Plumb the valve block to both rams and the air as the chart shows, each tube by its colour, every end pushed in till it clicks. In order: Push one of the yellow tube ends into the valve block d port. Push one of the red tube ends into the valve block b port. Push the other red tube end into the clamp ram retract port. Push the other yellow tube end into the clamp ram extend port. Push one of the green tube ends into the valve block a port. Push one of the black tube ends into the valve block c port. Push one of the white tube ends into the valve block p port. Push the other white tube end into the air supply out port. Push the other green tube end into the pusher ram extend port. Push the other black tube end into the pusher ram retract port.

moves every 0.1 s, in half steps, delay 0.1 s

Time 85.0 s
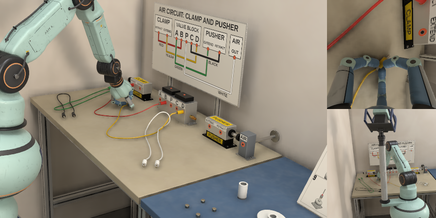C520 R466667721529581552595471492011t500486632i510506630m488508632e425541650

R500506498t500504498m506494496
R500500498i496498499m507494495
R500494500t500505497i495498499m507493494
R500484500
R500474500t500504497i499500501m505494495
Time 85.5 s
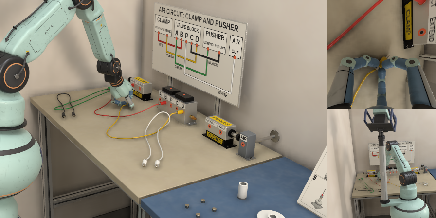C520 R466666721529581551595471493009t500486632i508505630m488508633e424541650

R500462500
R500456500
R500472500m504495497
R500490500
hold
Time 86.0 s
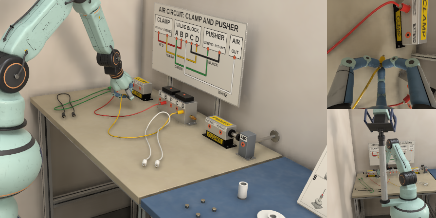C520 R466657721529581551595471493008t500486632i509506632m489506632e422535646

Ri498498498
R500496502
R495480508506504499500
R490466515512510497500
R486470519516516498500
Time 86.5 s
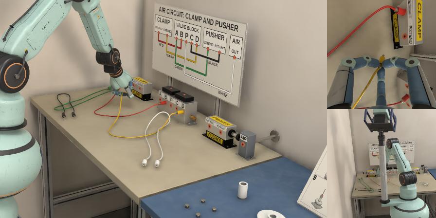C520 R465654723530579553595470490008t500486632i509505632m489505632e421534645

R486484521517522496500
R490494523513524493500
R492500523509526493500
R493502525507528491500
R495504528505530490500
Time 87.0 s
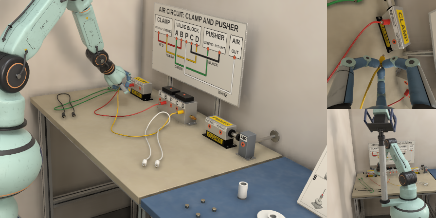C520 R463651728546571554589468466008t500486632i509505632m489505632e416533649

R499506530501530490500t500504498i498497498
R505512533499532492500i499498499m504497497
R514518536499530492500i498497498m504497496
R522520535503522492500t500505497i497497497m505496495
R520516524507512489500t500504497i497498498m504496496
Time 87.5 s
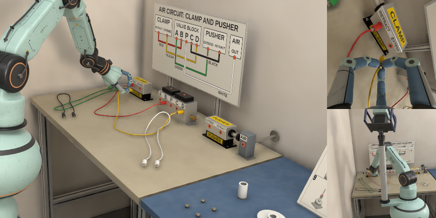C520 R465654737564566539574462444008t500487632i509505632m489505632e411542659

R513510511512504481500t500503498i498499499m504497497
R506506505517498474500
R500504502519496468500
R500504500522496466500t500504497i497498497m505496496
R500504502522496466500t500505497i496497497
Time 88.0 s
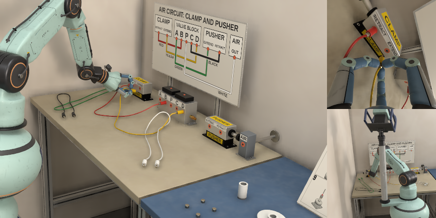C520 R468655739577545546564455437008t500487632i510505632m489505631e410551666

R500506500520496466500m506496496
R500506500517496468500t500506497i493497495m508497495
R500504500512496481500
R500502498505498492500
R500500498t500505497i493497496m507497496
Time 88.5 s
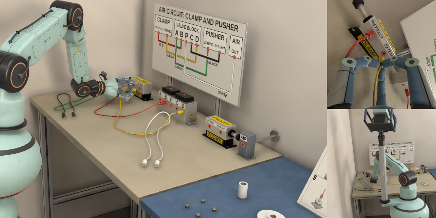C520 R468656740582519554555451432008t500487632i510505632m489506632e411563671

Rt500504498i495497497m506497497
R502500502
R503498506502504496500
R507496509505506494500i494497496
R507496507505504494500
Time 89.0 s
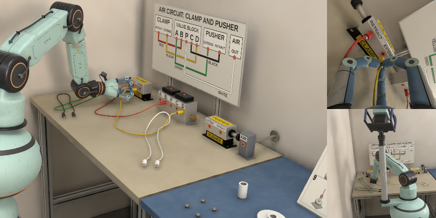C520 R468655741584516553553451431008t500487632i510505632m489506632e411565672

R508500503
R506500501
R506502501
R506502503
hold
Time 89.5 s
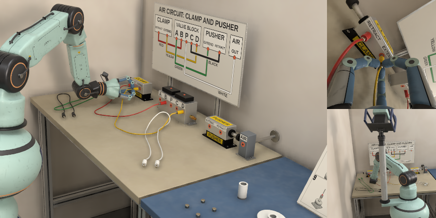C520 R470655741584514552551451430008t500487632i510505632m489506632e411567673

R504500502
hold
R504500502
Rt500505497i493496495m508496495
Rt500506497i492496495
Rm509496494
Rt500507496i490495493m510495493
R506502505502500498500t500509494i487493490m513493490
R508502505502502496500t500510494i487492490m514492490
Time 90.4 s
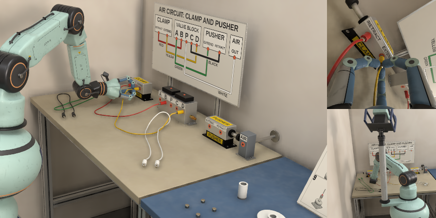C520 R471655742584514552551451429008t500488632i510505632m489506632e412567673

R509502507502502496500
R509502507t500510493
R509500507i486492489m514492489
R509500507
R510500505
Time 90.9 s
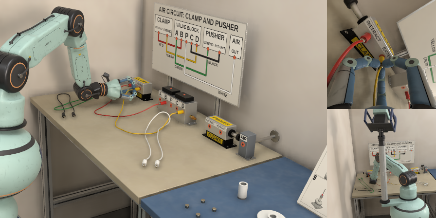C520 R472656743585511551550451428008t500488632i509505632m489506633e412569673

hold
hold
R511500507t500512491i484491487m517491486
R513500507t500518487i477487479m523487478
R517500510t500519485i476486477m524486476
R519500512
